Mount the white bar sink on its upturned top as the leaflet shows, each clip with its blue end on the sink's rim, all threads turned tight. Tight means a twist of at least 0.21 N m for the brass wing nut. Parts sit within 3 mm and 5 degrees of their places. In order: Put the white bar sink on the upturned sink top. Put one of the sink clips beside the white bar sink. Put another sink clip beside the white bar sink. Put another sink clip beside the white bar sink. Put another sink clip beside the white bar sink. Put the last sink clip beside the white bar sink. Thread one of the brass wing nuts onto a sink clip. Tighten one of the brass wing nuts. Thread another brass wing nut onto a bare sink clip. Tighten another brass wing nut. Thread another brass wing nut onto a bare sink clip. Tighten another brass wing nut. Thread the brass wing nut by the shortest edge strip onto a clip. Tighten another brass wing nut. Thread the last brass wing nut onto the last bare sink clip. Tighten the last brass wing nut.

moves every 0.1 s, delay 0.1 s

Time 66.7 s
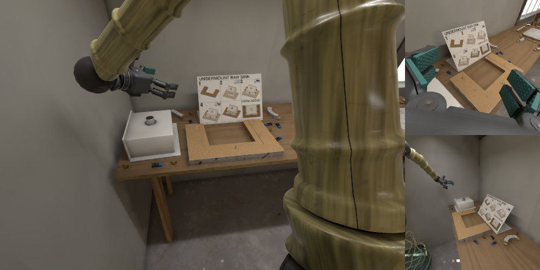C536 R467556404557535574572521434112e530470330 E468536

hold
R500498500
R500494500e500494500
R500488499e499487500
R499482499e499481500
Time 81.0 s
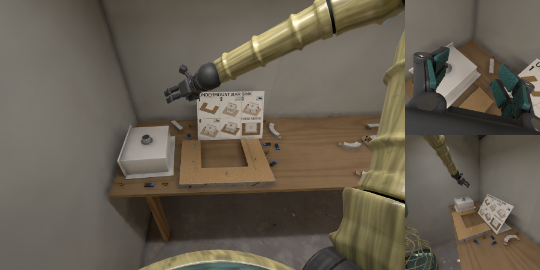C541 R473596423440560552574518565085e597498342 E481541

R486507503499475497500e439467493
R486508504499473496500e435477499
R488510505498468494500e439492508
R489512505498465494500e446506516
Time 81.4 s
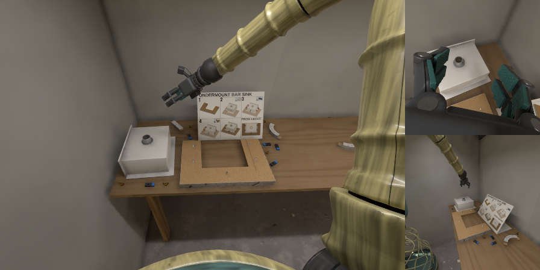C541 R468599426427564523543516589085e576487342 E481541

R488512503499461493500e451519524
R485511502501456492500e452529530
R485511502502451492500e451537532
R486511502503448492500
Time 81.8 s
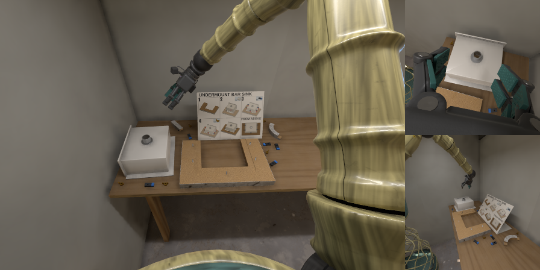C541 R463604427435573478483515598085e553493351 E481541

R487510502505447493500
R486508500507446495500
R486508499508446496500
R487508499508446497500
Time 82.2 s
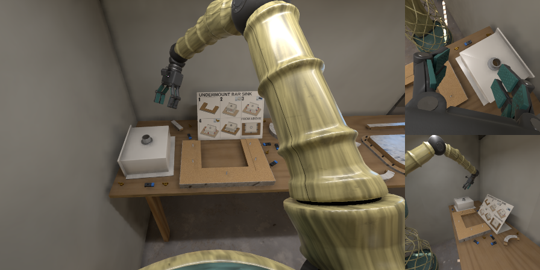C541 R457608428475581447419513557085e530511362 E481541

R487508499509445499500
R487509500509445501500
R486509499509445503500
R485510498508446505500
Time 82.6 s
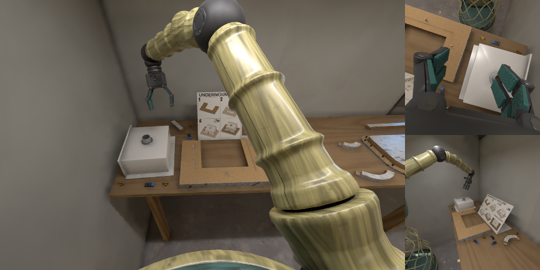C541 R452612428518588456403511480085e510521362 E481541

R484511498507446506500e488486487
R484512498506445507500e497483489
R482513497504445508500e504482491
R481514496502445509500
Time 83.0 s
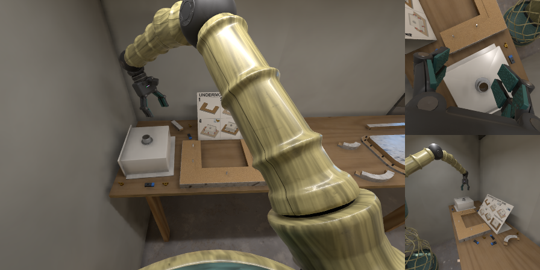C541 R446617428534593488447508415085e503516356 E481541

R480515496500446510500
R480517496498446510500
R480518496496446509500e528505514
R479518495494446508500e530515520
